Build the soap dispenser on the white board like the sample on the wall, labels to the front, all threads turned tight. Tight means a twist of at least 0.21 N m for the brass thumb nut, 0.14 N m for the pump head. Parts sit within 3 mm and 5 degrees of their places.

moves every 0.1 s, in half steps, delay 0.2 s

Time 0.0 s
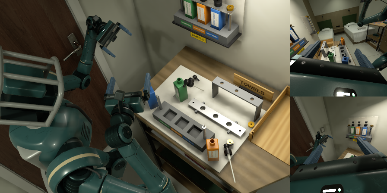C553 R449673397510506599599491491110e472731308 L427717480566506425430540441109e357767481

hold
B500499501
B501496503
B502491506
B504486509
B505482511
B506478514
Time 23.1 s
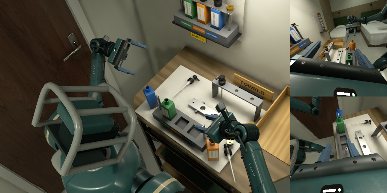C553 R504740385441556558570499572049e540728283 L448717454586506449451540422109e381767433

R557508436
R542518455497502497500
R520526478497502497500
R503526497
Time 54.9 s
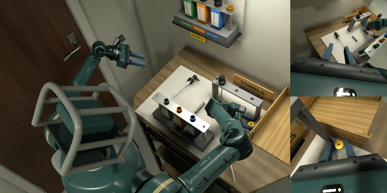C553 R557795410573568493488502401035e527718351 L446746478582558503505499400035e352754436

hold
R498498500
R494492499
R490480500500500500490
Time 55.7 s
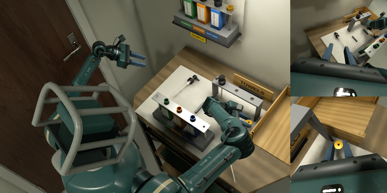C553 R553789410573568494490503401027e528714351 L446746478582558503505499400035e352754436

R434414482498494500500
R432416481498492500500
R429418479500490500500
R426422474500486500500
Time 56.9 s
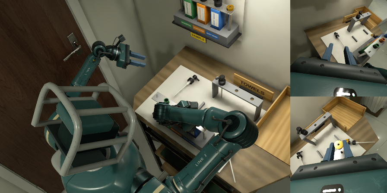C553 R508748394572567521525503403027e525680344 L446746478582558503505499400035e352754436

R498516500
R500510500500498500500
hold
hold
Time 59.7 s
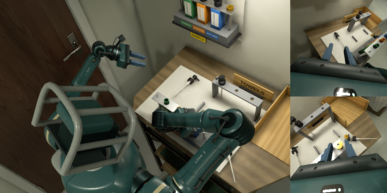C553 R505756393571567522528502404038e524685349 L446746478582558503505499400035e352754436

R500468492485476511514
R511470488478468515500
R520478484472462520500
R527486484472460522500
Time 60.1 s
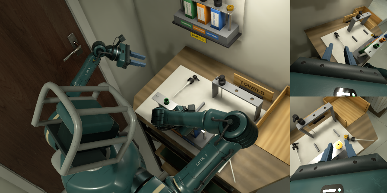C553 R504751392566571524537497407041e527681343 L446746478582558503505499400035e352754436

R531492483472460520500e533502415
R533500483471460520500e526506426
R533506483471460520500
R535516484471460520500
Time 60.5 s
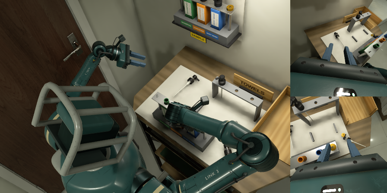C553 R510747389548584524563487423052e535680325 L446746478582558503505499400035e352754436

R533524483471460520500
R530532485472458520500
R530540487472458520500
R528548488471460520500
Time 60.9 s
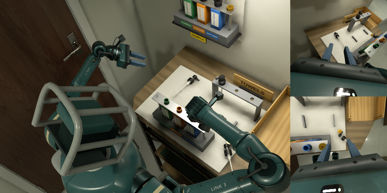C553 R517750385529595515584483449052e540684314 L446746478582558503505499400035e352754436

R524554487471460520500
R522562487472460520500
R520564486475464519500
R515562489478470513500
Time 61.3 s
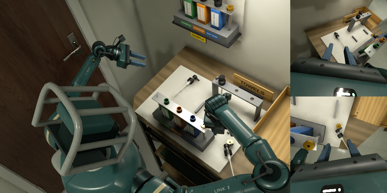C553 R523760383511599500597489480052e542692313 L446746478582558503505499400035e352754436

R508556492485476509500
R506542493492486506500
R503530495495494503500e500510508
R500518498e499500506
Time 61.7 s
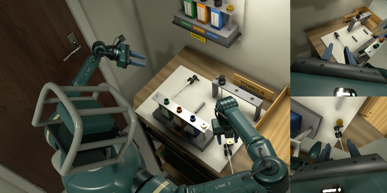C553 R526773380502599486600499503052e543699318 L446746478582558503505499400035e352754436

R500510500
R500504500
hold
hold
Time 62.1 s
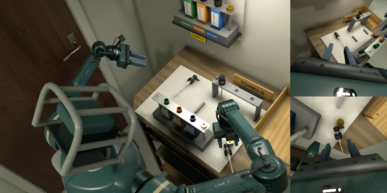C553 R526778380501599484600500506052e542700319 L446746478582558503505499400035e353755436

hold
R500512498
R501524496
R499542494
R500556492
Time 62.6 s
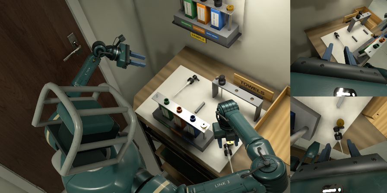C553 R526779380501599484600500506052e542701319 L446746478582558503505499400035e353754436

R500562492
R499554494502502500485
R499540496
R500524498
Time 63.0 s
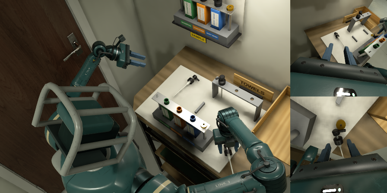C553 R527790378501599484600500506052e543706320 L446746478582558503505499400035e353754436

hold
R500502500
hold
hold
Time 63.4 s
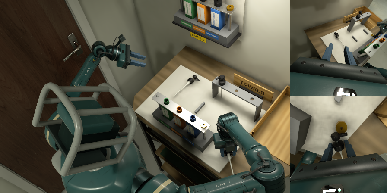C553 R527796378500599484600500505037e543709320 L446746478582558503505499400035e353754436

hold
hold
R500500500500500500487
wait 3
R500494500
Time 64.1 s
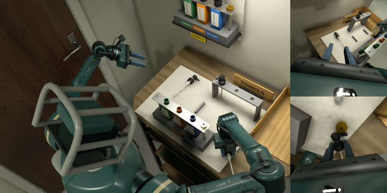C553 R526796378501599484600500505031e543709320 L446746478582558503505499400035e353755436

R500484500
R495464503506496501490
R488440505515492508500
R483420510528488513500e507464438
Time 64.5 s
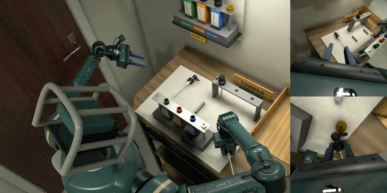C553 R526793378501599485600500505031e543709320 L446746478582558503505499400035e353755436

R479404520540484520500
R474394529546482524500
R477390534548480524500
R476390537550480523500
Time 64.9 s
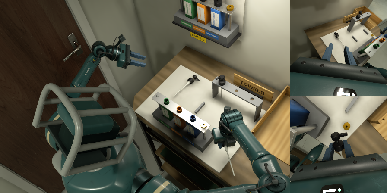C553 R522775381490599508598508517031e544703307 L446746478582558503505499400035e353755436

R475392541548480522500
R471390544548480524500e496498464
R466392545548480524500
R460396544550480524500
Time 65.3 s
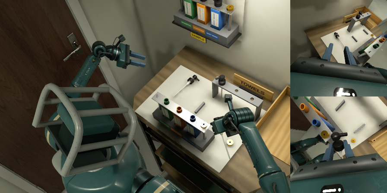C553 R517751389471587539592515536031e544702294 L446746478582558503505499400035e353755436

R455404540550480524500
R450410537550480524500
R442420533548480524500
R440436528546480524500
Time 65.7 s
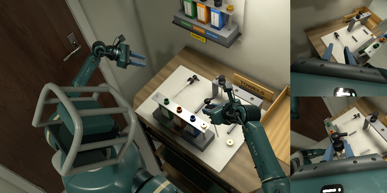C553 R508729397449562560582514555031e544704290 L446746478582558503505499400035e353755436

R440454525546482522500
R455476516540484520500
R471498509533488516500
R485514504520492509500
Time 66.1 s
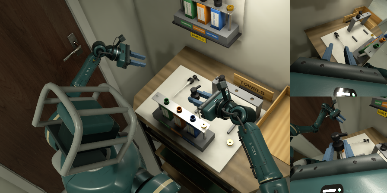C553 R495716403432530567572505570031e544711292 L446746478582558503505499400035e353755436

R491520502509496504500
R496516501504498501500
R500512500
hold
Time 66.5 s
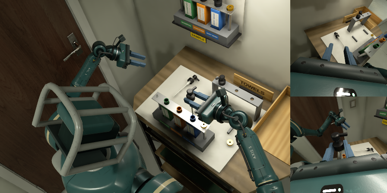C553 R492719404427516567568501573031e544720293 L446746478582558503505499400035e353755436

R500504500
hold
hold
hold
R500502500
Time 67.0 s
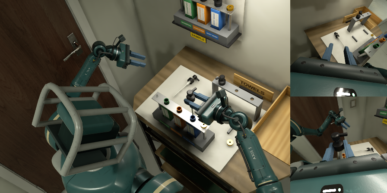C553 R492720404427516567568500574031e544722293 L446746478582558503505499400035e353755436

R498508500
R498518500e499502496
R498530500e499506498
R500548500
R500564502
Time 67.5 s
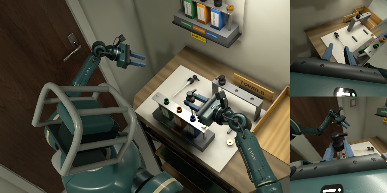C553 R492723404427516567568500574031e544722293 L446746478582558503505499400035e353754436

R500574502
R500576500
R500572498
R500564500
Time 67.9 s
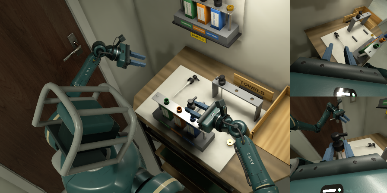C553 R492737404427516567568500574031e542728293 L446746478582558503505499400035e353755436

R500552500
R500536500
R502522500
R500512500
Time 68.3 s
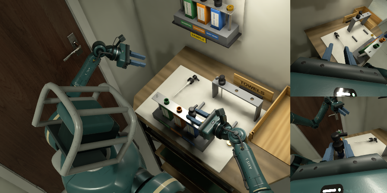C553 R492749404427516567568500574031e541735293 L446746478582558503505499400035e353755436

R500504500
hold
hold
R500504500498500500500
R500506500
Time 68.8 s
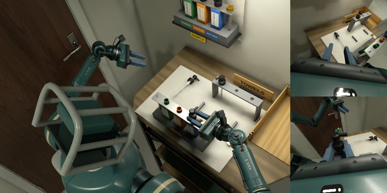C553 R492751404427516567568500574031e540736293 L446746478582558503505499400035e353755436

R500508502
R498510501
R498508500
R500504500
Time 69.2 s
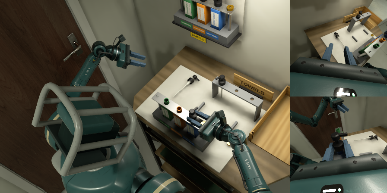C553 R492753405427517567568501574031e540736293 L446746478582558503505499400035e353755436

R502502500
hold
hold
hold
R500504500
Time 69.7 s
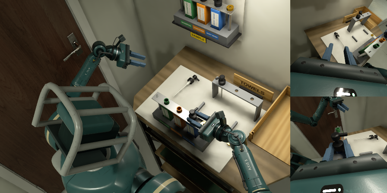C553 R492754405427517567568501574031e540737293 L446746478582558503505499400035e353755436

R500506500
R500506500
R500504500500500500511
hold
hold
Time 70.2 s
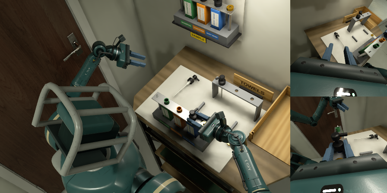C553 R492755405427517567568501574031e540738293 L446746478582558503505499400035e353755436

hold
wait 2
R508498494
R516492485e502486484
R524472479500502500500e504476476
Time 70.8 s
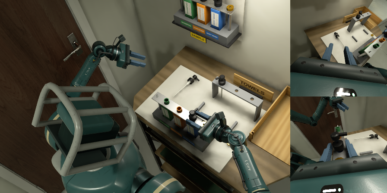C553 R492755405427517567568501574042e540738293 L446746478582558503505499400035e353755436

R528454476498504500504e506466468
R538452470493514496500e504454451
R552462465487526495500e499442436
R565498452480536491500
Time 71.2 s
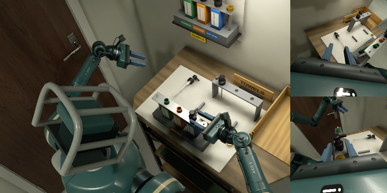C553 R497750400428517568569501572042e540733288 L446746478582558503505499400035e352754436

R574536442476544488500
R577560438476546488500
R576570442476544490500
R565572454478540490500
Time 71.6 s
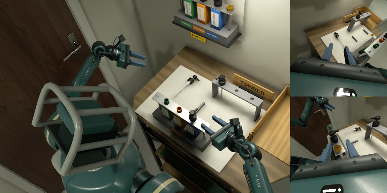C553 R510749391449532580585504552046e538721272 L446746478582558503505499400035e353754436

R554566466480536491500
R545564474482532491500
R536560486483526492500
R528558495487522493500
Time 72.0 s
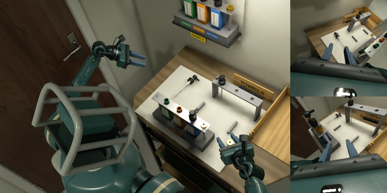C553 R524764381478548585597504523046e533716262 L446746478582558503505499400035e353754436

R520548503491516496500
R510536509494510499500
R504524509
R502514507
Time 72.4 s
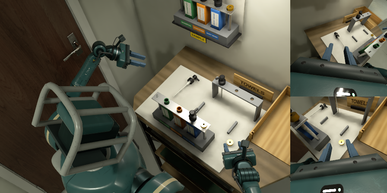C553 R531776379494556583600501507046e534718264 L446746478582558503505499400035e353754436

hold
hold
R500502500
hold
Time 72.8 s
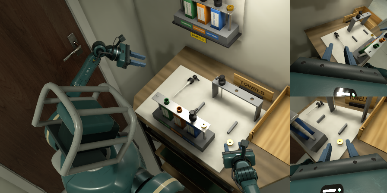C553 R531779381495557582600501505046e535720266 L446746478582558503505499400035e353754436

R500500500
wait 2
R501506504
R500516510
R499530522
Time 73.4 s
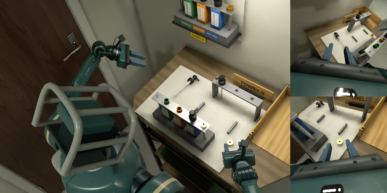C553 R531779381495557582600501505046e535720266 L446746478582558503505499400035e353754436

R498544533500500498500
R497550536
R498548534500500500487
R500538527
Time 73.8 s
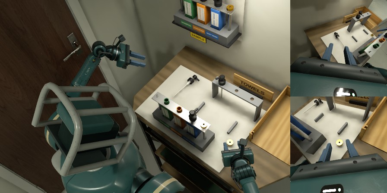C553 R531785386496557582600501505046e537725271 L446746478582558503505499400035e352754436

R500524516e503514519
R501510506
hold
R500500500
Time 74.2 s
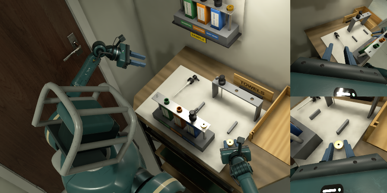C553 R531793391496557582600501505033e538731278 L446746478582558503505499400035e353754436

hold
R500500500500500500487
hold
hold
hold
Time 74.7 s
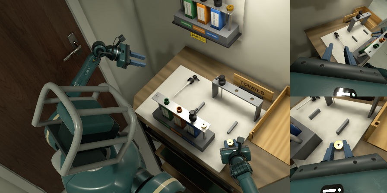C553 R531794392496557582600501505026e538731278 L446746478582558503505499400035e352754436

hold
R500488502500500500492
R499472506
R495448519
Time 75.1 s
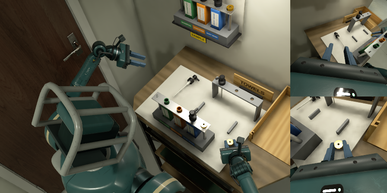C553 R531794392496557582600501505025e538731278 L446746478582558503505499400035e352754436

R491426539500496500500
R485412552500494500500
R479406559500494500500e518468544
R476408558500494500500
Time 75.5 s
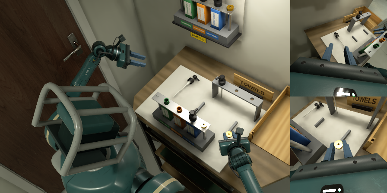C553 R529781397494557582600501506025e540728280 L446746478582558503505499400035e352754436

R467410560500492500500
R457416557500490500500
R447422557502490500500
R435432554502488500500e506480567
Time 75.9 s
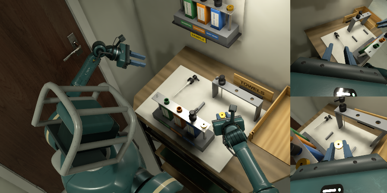C553 R523761410490557581599501512025e543722290 L446746478582558503505499400035e352754436

R422440551500488500500e502480575
R411450546500486500500e497482578
R401462542502484500500e496486577 Le502508499
R398470539502484500500
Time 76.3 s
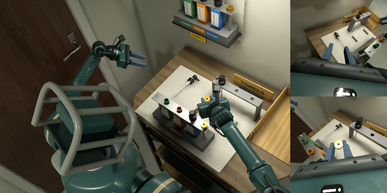C553 R508747421483557580598501521025e545718305 L446746478582558503505499400035e352754436

R394478536500484500500
R395484534500482500500
R393492534500482500500
R397504533500482500500e468504579
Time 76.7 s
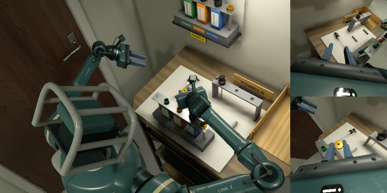C553 R485741429473557578595501532025e542716322 L446746478582558503505499400035e353755436

R402516530501482502500e466508570
R420528524502486500500e470516554
R443534515500490500500e476518539
R467534508500494500500
